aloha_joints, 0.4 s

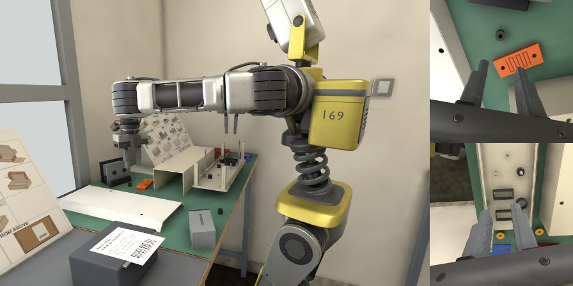R joints 104 37 -96 123 -79 86 -35, 340 -99 203, 1 0 -100, 86 50 0, 24. L joints 85 33 -94 66 -91 82 28, 557 225 94, -1 0 -100, -11 -99 0, 32. Torso joints 463. Base. Camera -167 676 368, 59 -78 -23, -79 -61 2
[1.487, 0.574, -1.645, 1.159, -1.580, 1.436, 0.481, 0.29, 1.822, 0.639, -1.672, 2.138, -1.380, 1.506, -0.616, 0.22, 0.463, 0.000, 0.000, 0.000]

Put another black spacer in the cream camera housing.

[1.438, 0.485, -1.643, 0.957, -1.583, 1.390, 0.301, 0.29, 1.821, 0.640, -1.672, 2.138, -1.380, 1.505, -0.617, 0.22, 0.463, 0.000, 0.000, 0.000]
